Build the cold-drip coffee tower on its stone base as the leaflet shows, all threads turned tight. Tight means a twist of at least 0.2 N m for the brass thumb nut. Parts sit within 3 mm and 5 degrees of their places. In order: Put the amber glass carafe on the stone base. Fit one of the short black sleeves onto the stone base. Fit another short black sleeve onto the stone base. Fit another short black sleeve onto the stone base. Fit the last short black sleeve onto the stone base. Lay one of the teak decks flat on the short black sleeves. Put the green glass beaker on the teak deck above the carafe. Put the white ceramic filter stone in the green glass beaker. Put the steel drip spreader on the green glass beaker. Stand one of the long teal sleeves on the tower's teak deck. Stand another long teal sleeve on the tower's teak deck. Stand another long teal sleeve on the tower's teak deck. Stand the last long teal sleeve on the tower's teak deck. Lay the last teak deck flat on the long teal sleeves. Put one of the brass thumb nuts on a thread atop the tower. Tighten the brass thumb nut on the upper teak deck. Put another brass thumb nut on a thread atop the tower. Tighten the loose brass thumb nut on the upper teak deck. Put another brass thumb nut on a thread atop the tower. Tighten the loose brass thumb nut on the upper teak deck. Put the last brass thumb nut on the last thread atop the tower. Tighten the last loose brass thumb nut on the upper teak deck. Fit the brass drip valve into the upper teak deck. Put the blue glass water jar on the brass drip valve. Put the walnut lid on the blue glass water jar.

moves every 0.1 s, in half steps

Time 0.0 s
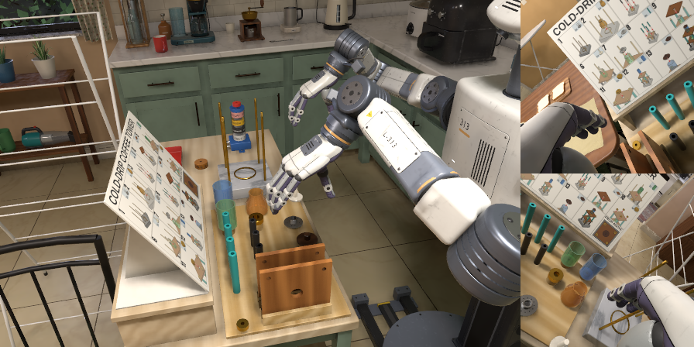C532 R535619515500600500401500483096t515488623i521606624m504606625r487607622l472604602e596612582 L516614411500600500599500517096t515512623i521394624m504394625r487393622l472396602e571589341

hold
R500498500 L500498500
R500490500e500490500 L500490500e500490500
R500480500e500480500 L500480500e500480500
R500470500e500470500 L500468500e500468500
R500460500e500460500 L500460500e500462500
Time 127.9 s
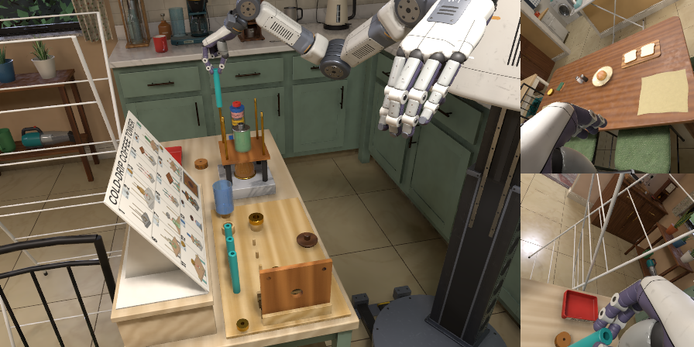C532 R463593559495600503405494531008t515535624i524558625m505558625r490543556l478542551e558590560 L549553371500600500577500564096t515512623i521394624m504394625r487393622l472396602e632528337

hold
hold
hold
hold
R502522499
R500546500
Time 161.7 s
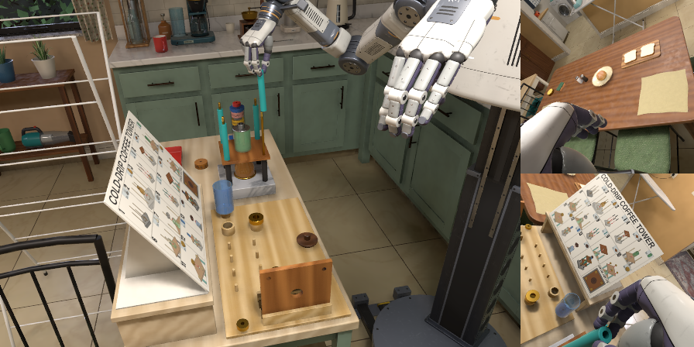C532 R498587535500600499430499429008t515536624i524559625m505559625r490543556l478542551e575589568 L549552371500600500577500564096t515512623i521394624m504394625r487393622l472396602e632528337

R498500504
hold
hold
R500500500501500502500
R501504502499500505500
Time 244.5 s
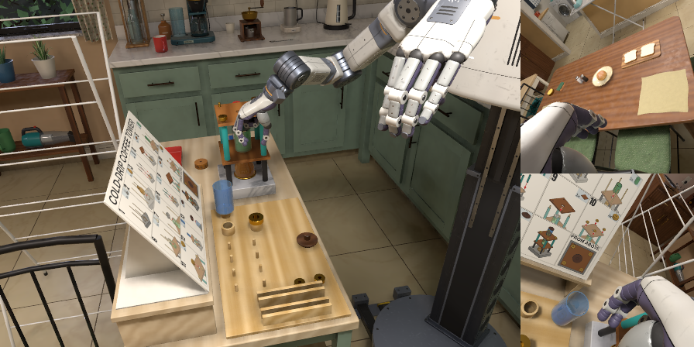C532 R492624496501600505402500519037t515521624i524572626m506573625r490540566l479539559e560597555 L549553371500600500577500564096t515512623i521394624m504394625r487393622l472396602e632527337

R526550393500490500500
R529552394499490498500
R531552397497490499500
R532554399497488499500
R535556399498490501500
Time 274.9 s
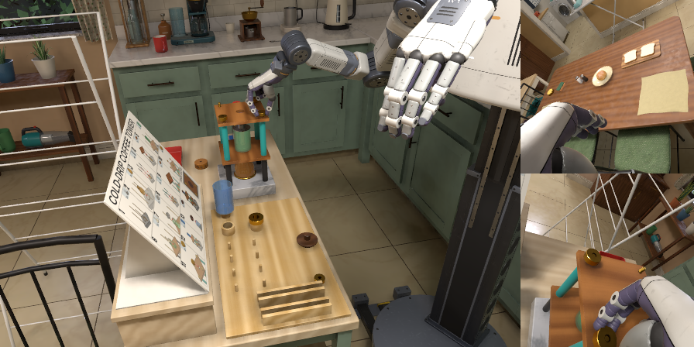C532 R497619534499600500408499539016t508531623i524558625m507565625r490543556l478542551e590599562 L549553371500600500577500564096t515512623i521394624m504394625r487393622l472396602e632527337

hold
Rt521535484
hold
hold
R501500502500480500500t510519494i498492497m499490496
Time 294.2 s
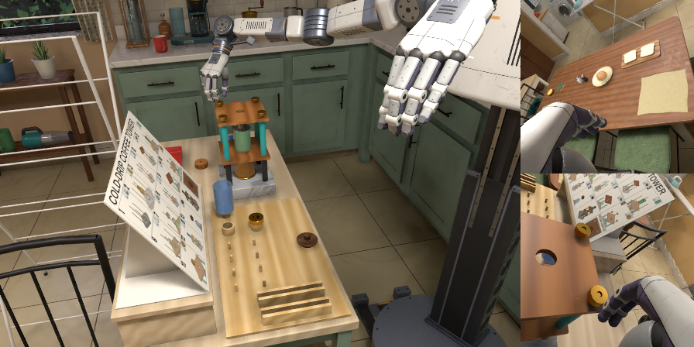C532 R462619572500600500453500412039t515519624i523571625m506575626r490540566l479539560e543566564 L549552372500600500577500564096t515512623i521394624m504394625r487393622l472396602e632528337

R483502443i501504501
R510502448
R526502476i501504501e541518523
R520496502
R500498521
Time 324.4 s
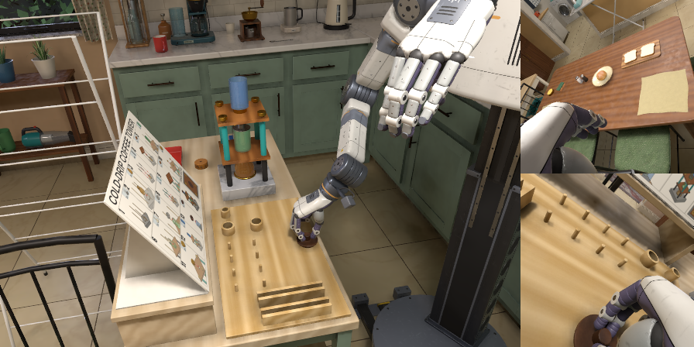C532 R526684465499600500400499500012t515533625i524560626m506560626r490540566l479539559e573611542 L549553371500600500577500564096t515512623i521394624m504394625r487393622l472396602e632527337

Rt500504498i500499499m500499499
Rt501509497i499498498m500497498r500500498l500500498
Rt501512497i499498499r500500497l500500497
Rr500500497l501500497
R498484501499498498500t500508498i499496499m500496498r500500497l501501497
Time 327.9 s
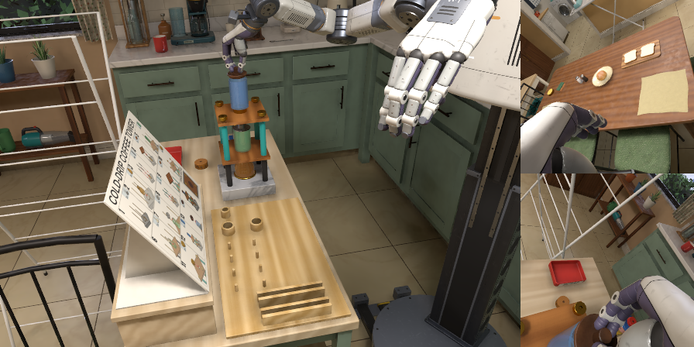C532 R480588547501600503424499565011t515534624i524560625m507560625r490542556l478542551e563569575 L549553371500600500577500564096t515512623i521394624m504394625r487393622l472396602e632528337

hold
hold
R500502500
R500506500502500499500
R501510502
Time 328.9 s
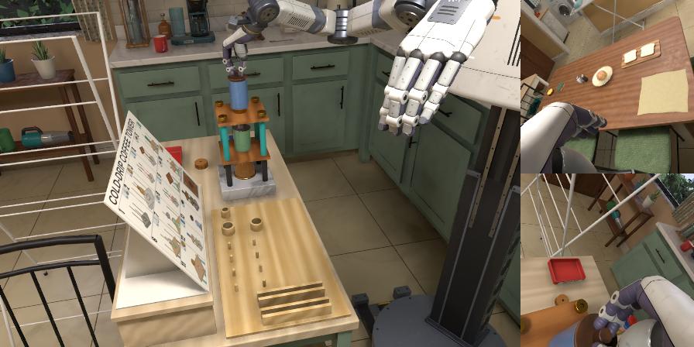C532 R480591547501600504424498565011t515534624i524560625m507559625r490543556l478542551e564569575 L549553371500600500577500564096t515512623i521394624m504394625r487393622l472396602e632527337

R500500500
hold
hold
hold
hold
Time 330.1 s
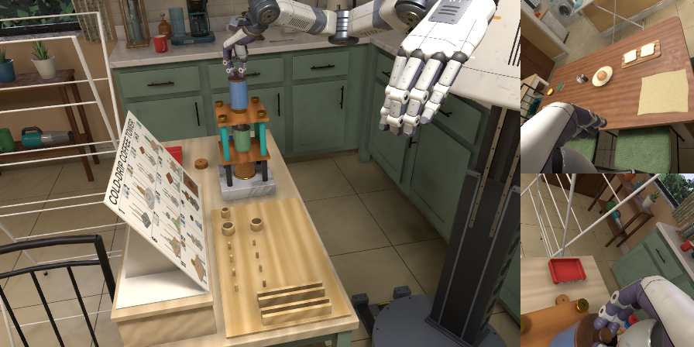C532 R480592547501600504424498565011t515534624i524560625m507560625r490543556l478542551e564570575 L550552371500600500577500564096t515512623i521394624m504394625r487393622l472396602e632527337

R498522501501498497500
R499524503
R499530503501500497500
R497502502
hold
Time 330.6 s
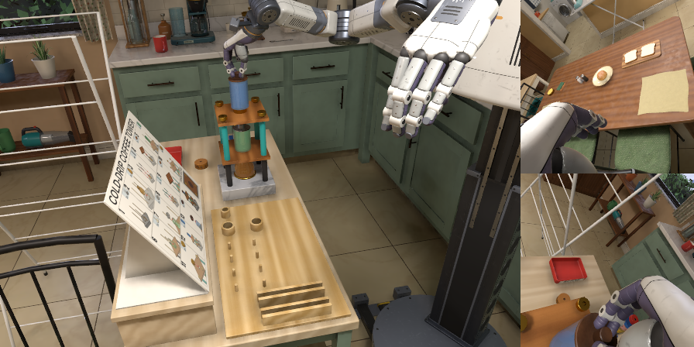C532 R481592547502600504423499564011t515535624i524560625m507560625r490543556l478542551e564570575 L550553371500600500577500564096t515512623i521394624m504394625r487393622l472396602e632528337

R495504503500500500500
R498504501
hold
hold
R501502502502500499500t500504499i499498500m500498500
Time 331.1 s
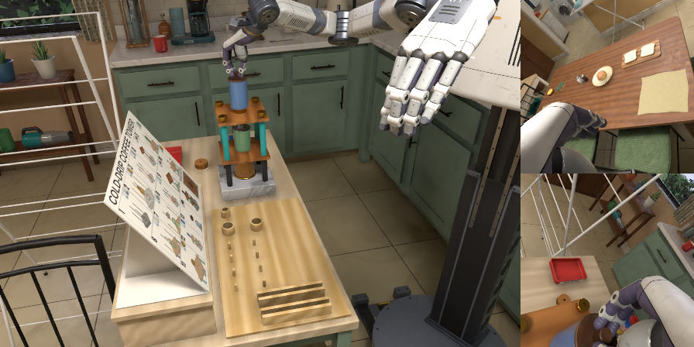C532 R480592547501600504423499564011t515534624i524560625m507560625r490543556l478542551e564570574 L550552371500600500577500564096t515512623i521394624m504394625r487393622l472396602e632528337

Rt499500500i500499500m500499500
Rt500498500i500502500m500502500
Rt500495500i500504500m500504500
Rt500495500i500505500m500505500
hold
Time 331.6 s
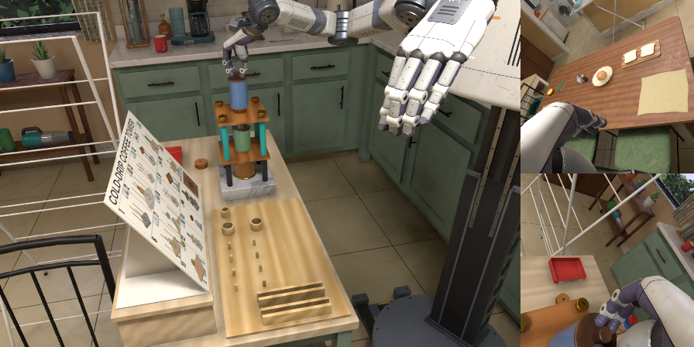C532 R480592547501600504423499564019t515531624i524564625m507565626r490543556l478542551e564570575 L549553371500600500577500564096t515512623i521394624m504394625r487393622l472396602e632527337

Ri500503500
R499494503t500497501
R500482504498500501500
R506478522494500506500t500498500i500499500r500499501l500499501
R519488549484500512500i500499500r500498504
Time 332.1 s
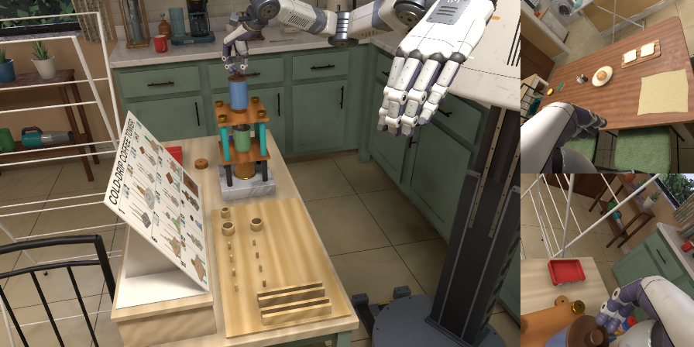C532 R481589549499600502423499564023t515528624i524566625m507566626r490542557l478542551e565571574 L549553371500600500577500564096t515512623i521394624m504394625r487393622l472396602e632527337

R536506571476500518500t500489500i500511500m500511500l501498505e594564499
R552520574472502523500t500477500i500523500m500522500r500499507l500499503e615574492
R564528563473504525500i499521500m500521500l501499506
R571534543471506526500r500500504
R573538523471506526500r500500502l501499504
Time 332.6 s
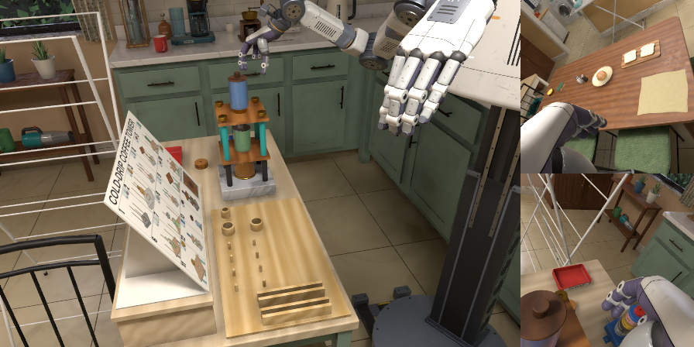C532 R494595563480596479425499566068t515506624i523588625m507589626r490541565l479540558e591588571 L549552371500600500577500564096t515512623i521394624m504394625r487393622l472396602e632528337

R574544508471508526500r500500502
R574546501473508525500
R574548497473510525500
R576552496473510525500
R575556494474512527500
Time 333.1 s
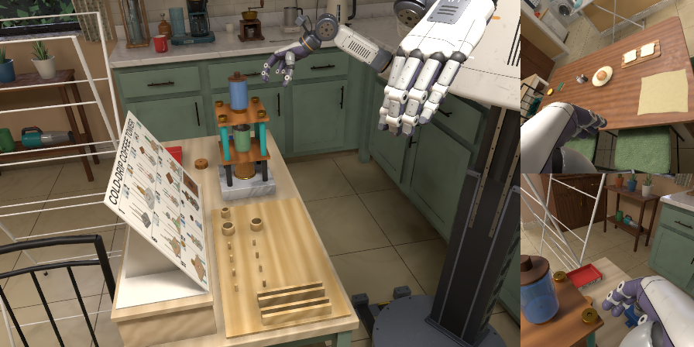C532 R511606562458582460431499572070t515505624i523589625m507589626r490540566l479539559e618605551 L549552371500600500577500564096t515512623i521394624m504394625r487393622l472396602e632528337

R572558498477512525500e599526390
R564552503481510520500e591498422
R545538506486508512500e570480462
R524520505
hold
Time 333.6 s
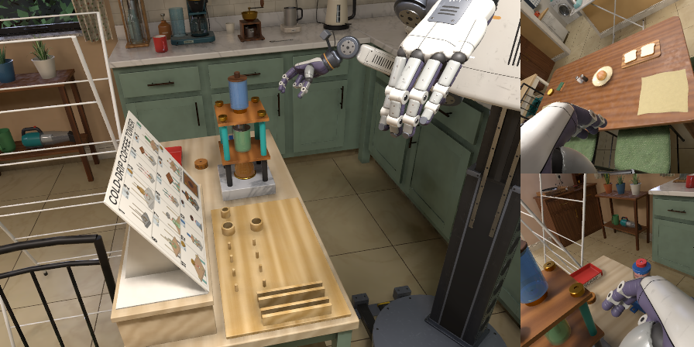C532 R522614563446571455436500577070t515505624i523589625m507589626r490540566l479539559e637606534 L549552371500600500577500564096t515512623i521394624m504394625r487393622l472396602e632527337

hold
hold
hold
hold
hold
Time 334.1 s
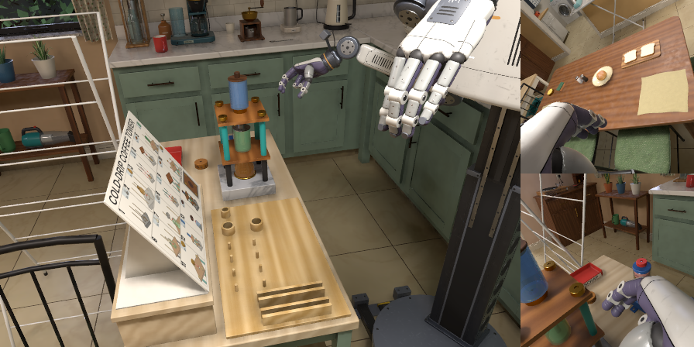C532 R522615562446571454436500577070t515505624i523589625m507589626r490540566l479539559e637606534 L549553371500600500577500564096t515512623i521394624m504394625r487393622l472396602e632527337

hold
hold
hold
hold
hold
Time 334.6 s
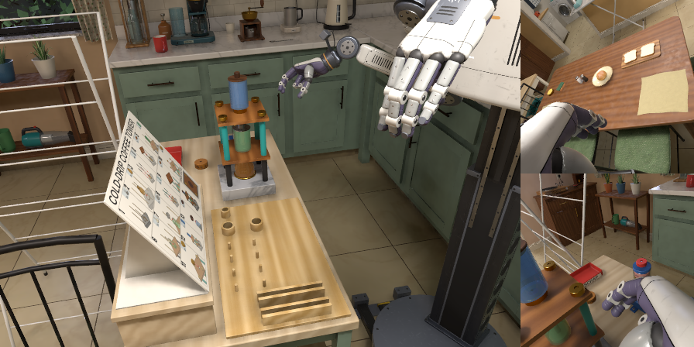C532 R522615562446571454436500577070t515505624i523589625m507589626r490540566l479539559e637606534 L549553371500600500577500564096t515512623i521394624m504394625r487393622l472396602e632527337

hold
hold
hold
hold
hold
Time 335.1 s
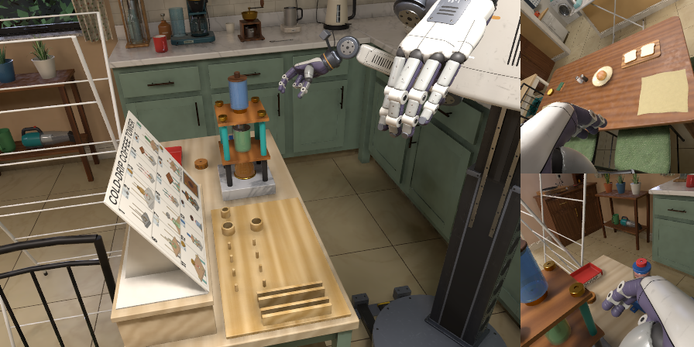C532 R522615562446571454436500577070t515505624i523589625m507589626r490540566l479539559e637606534 L549553371500600500577500564096t515512623i521394624m504394625r487393622l472396602e632527337

done
